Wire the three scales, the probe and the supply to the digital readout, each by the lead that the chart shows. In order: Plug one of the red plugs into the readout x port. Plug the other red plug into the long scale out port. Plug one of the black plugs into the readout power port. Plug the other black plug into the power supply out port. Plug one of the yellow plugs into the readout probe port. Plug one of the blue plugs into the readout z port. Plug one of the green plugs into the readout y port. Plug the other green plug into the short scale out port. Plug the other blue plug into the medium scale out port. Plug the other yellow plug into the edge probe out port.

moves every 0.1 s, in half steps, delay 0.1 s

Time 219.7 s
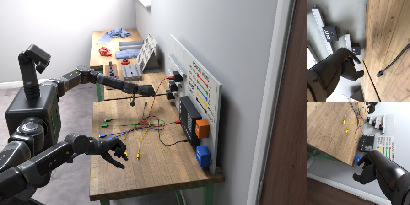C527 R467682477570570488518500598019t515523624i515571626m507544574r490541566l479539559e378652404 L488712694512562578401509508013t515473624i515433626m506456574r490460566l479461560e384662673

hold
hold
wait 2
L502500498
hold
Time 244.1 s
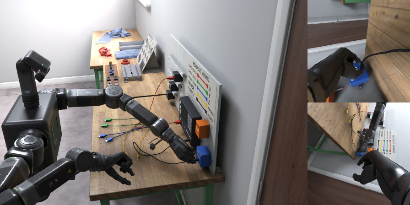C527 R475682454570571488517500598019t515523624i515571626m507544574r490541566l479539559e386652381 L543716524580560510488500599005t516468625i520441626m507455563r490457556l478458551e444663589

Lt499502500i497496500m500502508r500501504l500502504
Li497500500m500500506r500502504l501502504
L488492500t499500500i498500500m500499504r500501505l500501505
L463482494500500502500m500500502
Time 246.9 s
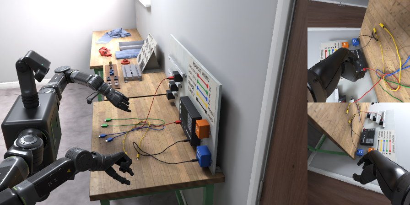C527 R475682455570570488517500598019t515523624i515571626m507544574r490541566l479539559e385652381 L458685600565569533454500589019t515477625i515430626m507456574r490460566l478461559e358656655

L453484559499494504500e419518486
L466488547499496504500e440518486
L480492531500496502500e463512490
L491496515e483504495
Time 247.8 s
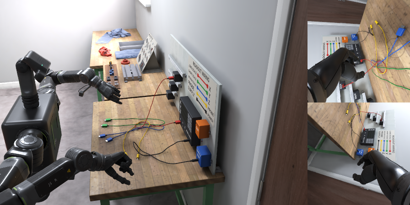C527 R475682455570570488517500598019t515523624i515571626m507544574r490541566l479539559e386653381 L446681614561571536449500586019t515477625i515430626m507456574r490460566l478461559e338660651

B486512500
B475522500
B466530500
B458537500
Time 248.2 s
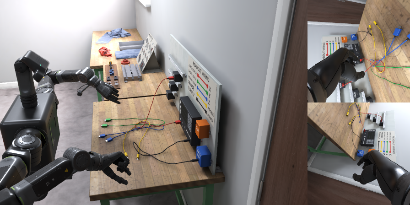C527 R470683457569571488518499598019t515523624i515571626m507544574r490541566l479539559e380653385 L441681616561571536449499586019t515477625i515430626m507456574r490460566l478461559e332660654

B454541500
B452542500
B454540500
B458537500
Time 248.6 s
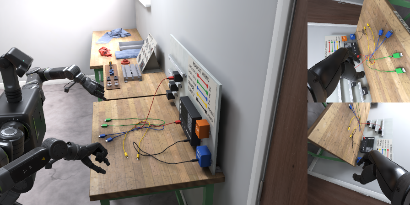C527 R447682471570570488517500598019t515523624i515571626m507544574r490541566l479539559e358653398 L418681631561571536449500586019t515477625i515430626m507456574r490460566l478461559e310660667

B464532501
B473524501
B483515500
hold
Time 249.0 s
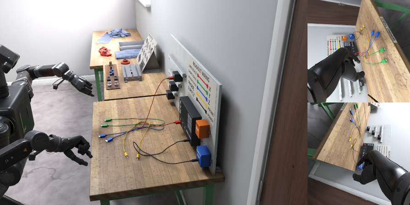C527 R429681483570570488517500598019t515523624i515571626m507544574r490541566l479539559e341653409 L399681642561570536449500586019t515477625i515430626m507456574r490460566l478461559e293660678

hold
hold
hold
hold
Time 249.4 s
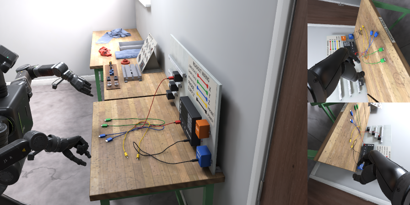C527 R429682483570571488517500598019t515523624i515571626m507544574r490541566l479539559e339653410 L400682642561571536449500586019t515477625i515430626m507456574r490460566l478461559e292660679

hold
hold
hold
hold
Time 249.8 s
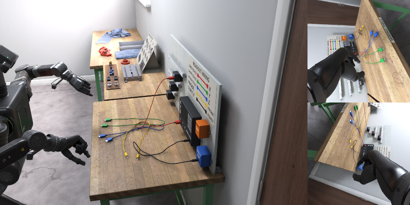C527 R427682483570570488517500598019t515523624i515571626m507544574r490541566l479539559e339653410 L398681642561570536449500586019t515477625i515430626m507456574r490460566l478461559e291660679

hold
R503502505500502500500i500498500
R508508522500508500500t500501500
R519518544500516500500t500507499i500491498m500500499r500500499
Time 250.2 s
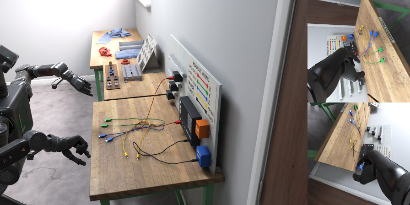C527 R428682483570570488518500598019t515523624i515571626m507544574r490541566l479539559e339653410 L399681642561571536449500586019t515477625i515430626m507456574r490460566l478461559e291660679

R531526566502526500500t500502500i500497500m500500501r500499500
R541530580502534498500t500504499i500495499m499500500
R542528584502536498500t501512497i502488497m500500498r500500498l500500498
R538524586503538496500t500501500i500498500m500500501r500501500l500500501
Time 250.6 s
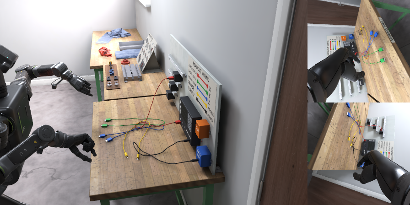C527 R433687494567571477533499594012t515527624i515566625m506543574r490540566l479539559e361658413 L399681642561571536449500586019t515477625i515430626m507456574r490460566l478461559e291660679

R535522581503538496500t499497501i499505501m500500501r500500501l500500501
R535520579503538496500t499493502e639542611
R535520579503538496500
R535518577501536496500
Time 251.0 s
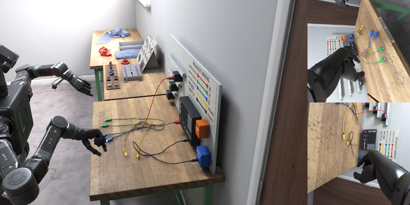C527 R440692511560570462557496582011t515528624i515565625m506543574r490540566l479539560e392669432 L399681642561571536449500586019t515477625i515430626m507456574r490460566l478461559e291660679

R535518577500536498500
R535518577500536498500
R535520577501536496500
R537526579501536496500
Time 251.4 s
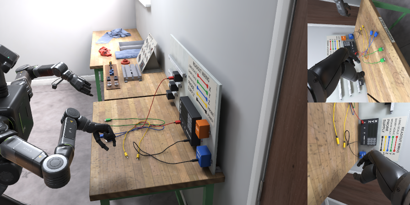C527 R447696526549570448576495565013t515527624i515567625m506543574r490540566l479539560e410675458 L399682643561571536449500586019t515477625i515430626m507456574r490460566l478461559e291661679

R539536582503534496500
R537544581503530496500e516514620
R534548573500524498500
R530546562500518498500
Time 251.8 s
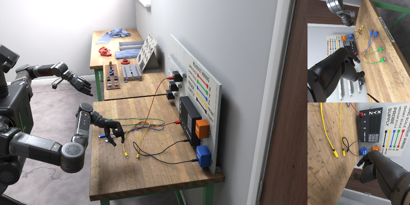C527 R454703543536569438590492544013t515527624i515567625m506543574r490540566l479539560e416679484 L399682643561571536449500586019t515477625i515430626m507456574r490460566l478461559e291660679

R522540547500512498500
R517530531500508498500
R509516516
hold
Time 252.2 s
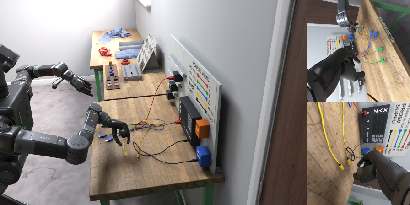C527 R458711554530568434594491534013t515527624i515567625m506543574r490540566l479539560e415682499 L399682643561571536449500586019t515477625i515430626m507456574r490460566l478461559e291660679

R498498498502500500500
R498498498
hold
R500510498
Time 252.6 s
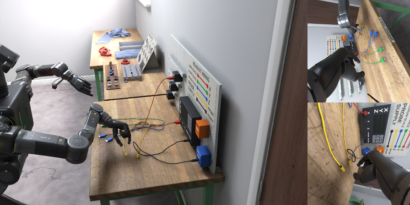C527 R459712554530569434594491533013t515527624i515567625m506543574r490540566l479539560e415682500 L399682643561571536449500586019t515477625i515430626m507456574r490460566l478461559e291660679

R501530496500498500500
R501548494
R501558492
R501552494
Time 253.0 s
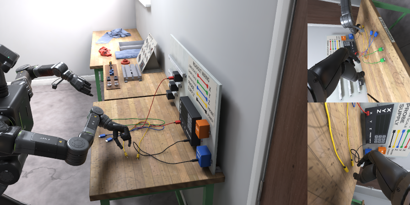C527 R459718554530569434594491534013t515527624i515567625m506543574r490540566l479539560e414685499 L399682643561571536449500586019t515477625i515430626m507456574r490460566l478461559e291660679

R501542496
R500528498
R498520498
R498510498
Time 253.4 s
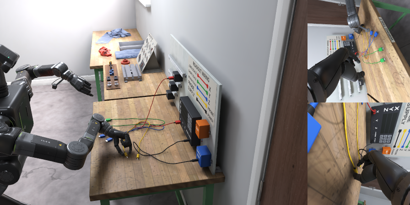C527 R459727554530569434594491534013t514527624i515567625m506543574r490540566l479539560e412690499 L399682643561571536449500586019t515477625i515430626m507456574r490460566l478461559e291660679

R501508496
Rt505499501
hold
Rt505504501i500496500
Rt504505500
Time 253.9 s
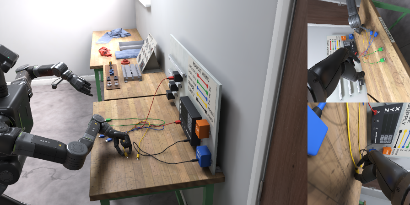C527 R459727554530569434594491534013t511527624i515567625m506543574r490540566l479539560e412690499 L399682643561571536449500586019t515477625i515430626m507456574r490460566l478461559e291660679

Rt504506500i500495500
Rt504506500i500495500
Rt504506500i500495500
Rt504506500i501494500
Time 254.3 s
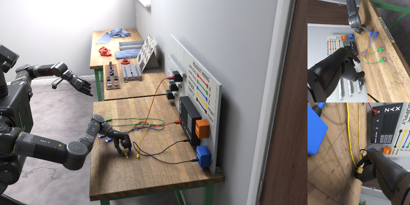C527 R459727554530569434594491534007t511531624i515563626m506543574r490540566l479539560e412690499 L399682643561571536449500586019t515477625i515430626m507456574r490460566l478461559e291660679

Rt504506500i501493500
Rt504506500i501492499
Rt503502500
Rt504508497i502489496m500500499r500500499l500500499
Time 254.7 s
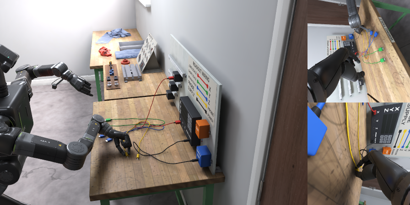C527 R459727554531569434594491534002t512535625i515560627m506543574r490540566l479539560e412690499 L399682643561571536449500586019t515477625i515430626m507456574r490460566l478461559e291660679

Rt505514495i503483494m500500497r500500497l501500497
Rt505519493i504479492
R499506496t504517494m500500497r500500497l501501497
Rm500500497r500500497l501500497
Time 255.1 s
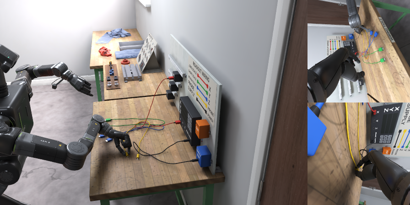C527 R459727554531569434594490534000t513537624i516559626m506544572r490540564l479539557e412690499 L399682643561571536449500586019t515477625i515430626m507456574r490460566l478461559e291660679

Rm500500497
Rm500500497r500500497l500500498
hold
R498506498t504519493i503477490m500500497r500501497l500500498
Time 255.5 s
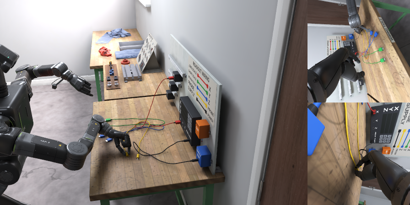C527 R459727554531568434594490534000t513537624i517559626m506544568r490540560l479539554e412690499 L399682643561571536449500586019t515477625i515430626m507456574r490460566l478461559e291660679

R496496497t504522491i503474488m500500497l500501498
R497480495500498502500t504523491i504473488m500500497r500501498e507484495
R500456490500494500500t504521492i504477490m500500497r500501498l500501499
R499442484500488500500t503514495i501485494m500501498l500501499
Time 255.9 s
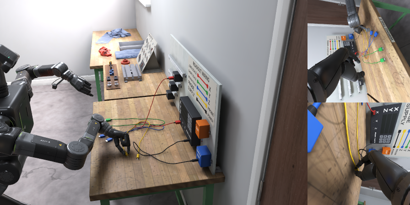C527 R459725554531569434593491535000t512537624i518557626m506544565r490541558l479540552e413689498 L399682643561571536449500586019t515477625i515430626m507456574r490460566l478461559e291660679

R495450473500478502500t504511497i500488496r500501499l500501499
R495460461499468504500m500501499r499501499
R494476454499464504500r499502499
R494482452500464502500t503514495i502486495
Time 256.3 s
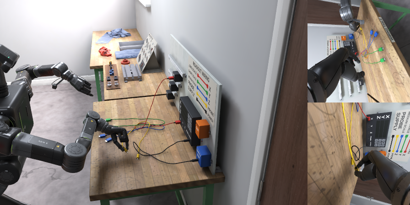C527 R459716548541569440586492551001t514535625i516558626m506545563r490542556l478542551e415684488 L399682643561571536449500586019t515477625i515430626m507456574r490460566l478461559e291660679

R492486454498464502500t502513496i502487496
R494486454498462502500t501514495i502486495e482476406
R494488454498462502500t501512496i502487495e476474404
R494490452498464502500t501513496i502486495e470474405
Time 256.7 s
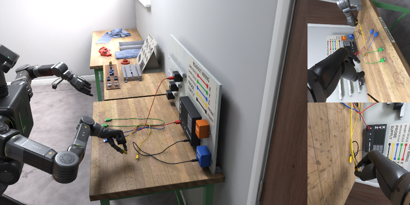C527 R458713539555569452570494572001t514536624i516558626m506545562r490543556l478542551e412680468 L399682643561571536449500586019t515477625i515430626m507456574r490460566l478461559e291660679

R494488452498464502500t501512496i502487495
R494486452500462502500
R494488454500462502500t501513496
R496490453498464502500t501514495i502486495
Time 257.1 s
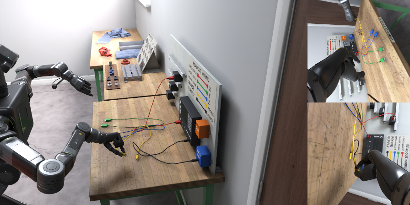C527 R457711532564568465551495586001t513535624i516557626m506545562r490543556l478542551e405675450 L399682643561571536449500586019t515477625i515430626m507456574r490460566l478461559e291660679

R496488453498464500500t501513496i502488496
R496488453498462500500t501514495i502486495
R496488453498462502500
R496488453498462502500t501514496
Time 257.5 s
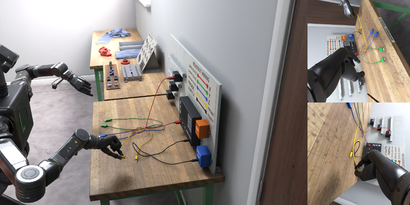C527 R456708522572568484524498597001t513536624i516558626m506545562r490543556l478542551e394669434 L399682643561571536449500586019t515477625i515430626m507456574r490460566l478461559e291660679

R498488453498462502500t501512497i502487496
R498490455498462500500
R499488457498466500500t502515495i503485494
R500490464500470500500t501513496i502487495
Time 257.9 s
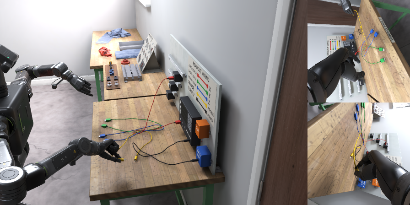C527 R456706513573568502498499600001t513536625i516558626m506545562r490543556l478542551e383662424 L399681642561571536449500586019t515477625i515430626m507456574r490460566l478461559e291660679

R501492472500476500500t501512496
R499494480500482500500e485488491
R500496490
hold
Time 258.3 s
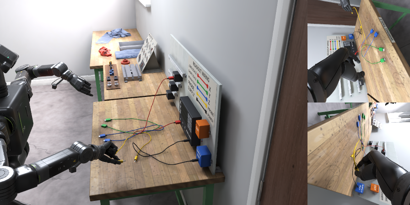C527 R456704508572568513483499599001t513536625i516558626m506545562r490543556l478542551e378659421 L399681642561571536449500586019t515477625i515430626m507456574r490460566l478461559e291660679

hold
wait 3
R500500500
hold
R502500498
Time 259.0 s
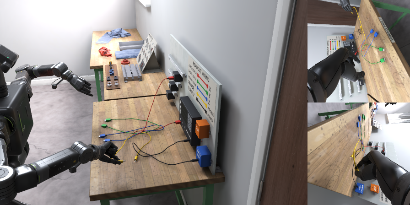C527 R456705508572568513483499599001t513536625i516558626m506545562r490543556l478542551e378658420 L399681642561571536449500586019t515477625i515430626m507456574r490460566l478461559e291660679

R502500498
hold
R500500500
hold
B502502500
B508507500
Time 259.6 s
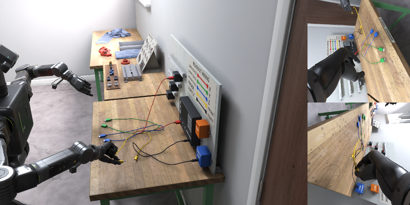C527 R456705508572568513483499599001t513536625i516558626m506545562r490543556l478542551e378658420 L399681642561571536449500586019t515477625i515430626m507456574r490460566l478461559e291660679

B517516500
R505500505498498500500 B526524500
Rt500513496 B534531500
R507500509 B540537500
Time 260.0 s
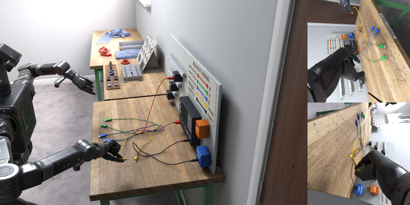C527 R460705514573568513482499598001t513536625i516558626m506545562r490543556l478542551e383658427 L403681648561570536449500586019t515477625i515430626m507456574r490460566l478461559e296660686

B546542500
B549545500
B549545500
B548545500
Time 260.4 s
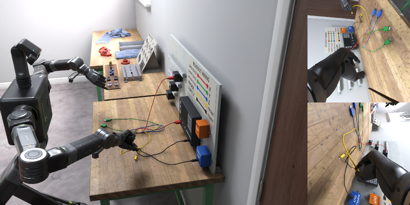C527 R476705535572568513482500598000t510536624i516557626m506545562r490543556l478542551e398658447 L419681669561571536449500586019t515477625i515430626m507456574r490460566l478461559e311660706

Rt504513496i502488496 B547543500
B543539500
B538534500
B530527500
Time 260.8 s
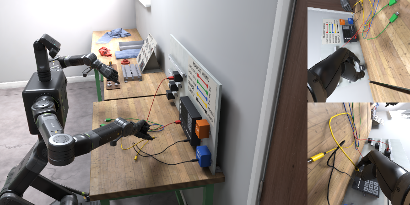C527 R492705556572568513482500598000t511536624i516557626m506545562r490543556l478542551e414658469 L436682691561571536449500586019t515477625i515430626m507456574r490460566l478461559e327660727

B522520500
B513512500
hold
hold
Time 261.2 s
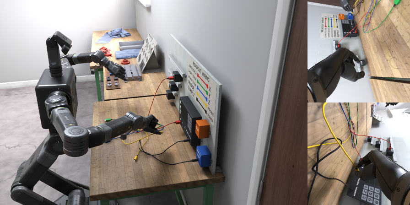C527 R501705567572568513482500598000t511536624i516558626m506545562r490543556l478542551e422658479 L444682702561571536449500586019t515477625i515430626m507456574r490460566l478461559e335660738

hold
hold
hold
R525484506
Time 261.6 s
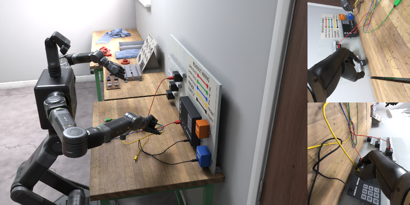C527 R500705566572568513482500598000t511536624i516558626m506545562r490543556l478542551e422658479 L443681701561570536449500586019t515477625i515430626m507456574r490460566l478461559e335660738

R547474510
R571496512t505513496
R581532514
R579552512t505514495i502487496
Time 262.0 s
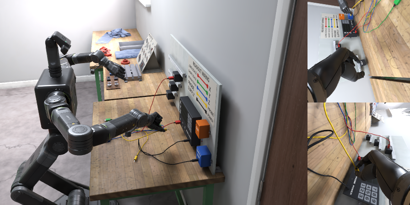C527 R508702568572568513482500598000t511536624i516558626m506545562r490543556l478542551e428658483 L444681702561571536449500586019t515477625i515430626m507456574r490460566l478461559e335660738

R565552511t504517494i503485495
R555538510t503519493i503482493
R547522508t503521492i503479491e531510530
R538508505t503518493i502481492e524506524
